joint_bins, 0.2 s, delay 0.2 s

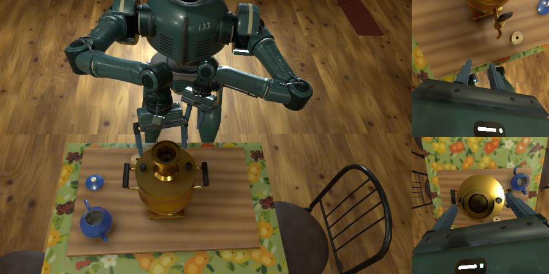R joints 101 13 -76 70 -97 95 38, 577 -31 369, 30 10 -95, 30 -95 0, 110. L joints 82 32 -83 135 -112 92 77, 340 50 203, 31 -15 -94, -40 -91 1, 38. Torso joints 375. Base. Camera 1142 31 1152, -61 5 -79, -3 100 9

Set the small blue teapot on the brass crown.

126 135 126 111 123 123 116 254 128 128 128 128 128 128 128 88 128 128 128 128
